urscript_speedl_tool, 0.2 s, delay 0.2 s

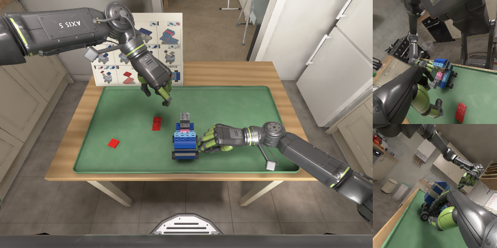R 62 543 272, -69 72 -1, -72 -69 -1, 12, tips 15 33 125, 24 60 125, 6 61 126, -10 40 66, -21 39 59. L -91 399 368, 1 100 0, -80 1 60, 32, tips 15 -14 113, 16 -79 114, 6 -43 74, -10 -40 66, -22 -39 59. Base. Head 0 55. Camera 594, 0 82 57, 100 0 0

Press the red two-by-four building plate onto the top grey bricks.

speedl(in_tool([0.000, 0.000, 0.000, 0.00, 0.00, 0.00]), a=5) # right
rq_move(224) # right
set_thumb([0.000, 0.000, 0.000]) # right
set_index([0.000, 0.000, 0.000]) # right
set_middle([0.000, 0.000, 0.000]) # right
set_ring([0.000, 0.000, 0.000]) # right
set_little([0.000, 0.000, 0.000]) # right
speedl(in_tool([0.010, 0.072, 0.166, 0.01, -0.01, 1.22]), a=5) # left
rq_move(163) # left
set_thumb([0.000, 0.011, -0.003]) # left
set_index([0.000, -0.011, 0.001]) # left
set_middle([0.000, -0.001, 0.006]) # left
set_ring([0.000, 0.000, 0.000]) # left
set_little([0.000, 0.000, 0.000]) # left
set_base([0.000, 0.000, 0.00])
set_head([0.00, 0.00])
